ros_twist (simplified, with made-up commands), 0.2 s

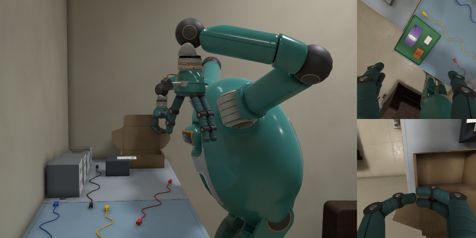R 189 -667 921, 0 0 -100, 100 -3 0, 0, tips 0 -9 126, 12 7 128, -12 7 128. L 265 472 1091, 0 0 -100, 50 -87 0, 126, tips 0 75 145, 12 -74 147, -12 -74 147. Base. Camera 450 1436 1224, -16 -98 -10, -99 16 1

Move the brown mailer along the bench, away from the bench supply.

right_twist: {linear: {x: -0.018, y: 0.034, z: -0.099}, angular: {x: 0.00, y: 0.00, z: 0.00}}
right_gripper: {position: 0.049}
right_thumb: {thumb_x: 0.000, thumb_y: -0.043, thumb_z: 0.005}
right_index: {index_x: 0.000, index_y: 0.044, index_z: 0.000}
right_middle: {middle_x: 0.000, middle_y: 0.044, middle_z: -0.001}
left_twist: {linear: {x: 0.000, y: 0.000, z: 0.000}, angular: {x: 0.00, y: 0.00, z: 0.00}}
left_gripper: {position: 0.126}
left_thumb: {thumb_x: 0.000, thumb_y: 0.000, thumb_z: 0.000}
left_index: {index_x: 0.000, index_y: 0.000, index_z: 0.000}
left_middle: {middle_x: 0.000, middle_y: 0.000, middle_z: 0.000}
cmd_vel: {linear: {x: 0.000, y: 0.000}, angular: {z: 0.00}}
